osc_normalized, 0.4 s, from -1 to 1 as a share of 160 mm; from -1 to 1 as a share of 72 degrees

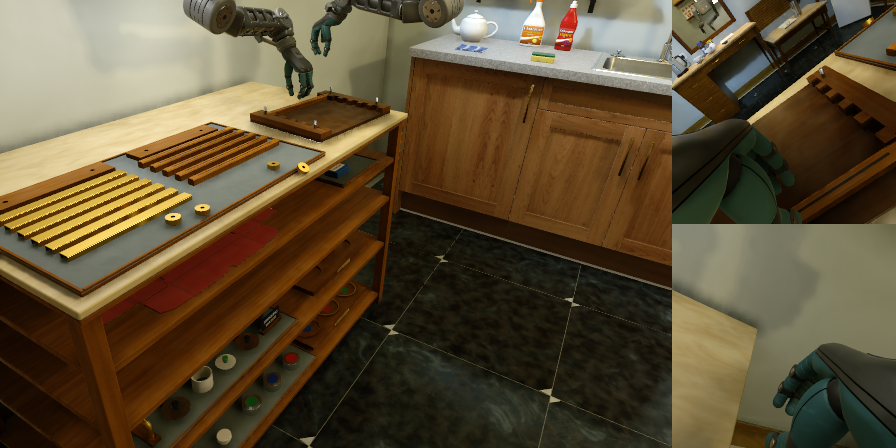R 364 -292 974, 0 0 -100, 100 0 0, 26, tips 15 27 124, 24 67 125, 6 67 125, -10 40 66. L 224 -69 888, 3 2 -100, 98 21 3, 24, tips 14 -26 125, 22 -65 125, 4 -64 124, -10 -40 66. Base. Camera -983 887 1295, 62 -60 -50, -67 -74 5

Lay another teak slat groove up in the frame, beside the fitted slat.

[0.000, 0.000, 0.000, 0.000, 0.000, 0.000, 0.46, 0.000, 0.000, 0.000, 0.000, 0.000, 0.000, 0.000, 0.000, 0.000, 0.000, 0.000, 0.000, -0.285, 0.429, 0.068, -0.006, 0.005, 0.011, 0.45, 0.003, -0.002, -0.006, 0.004, -0.007, 0.003, 0.009, -0.014, 0.006, 0.000, 0.000, 0.000, 0.000, 0.000, 0.000]
